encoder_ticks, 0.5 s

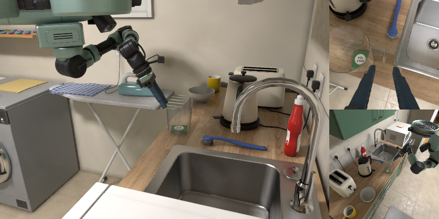R joints -26 106 80 136 102 83 -82, 359 -249 1076, 45 -23 -86, -52 -85 -4, 35. Torso joints 591. Camera -60 -1167 1447, 39 85 -37, 91 -42 -2
1755,3256,2954,3596,3206,2989,1114,35,591

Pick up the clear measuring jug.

1813,3186,3122,3517,3365,2922,1112,35,591
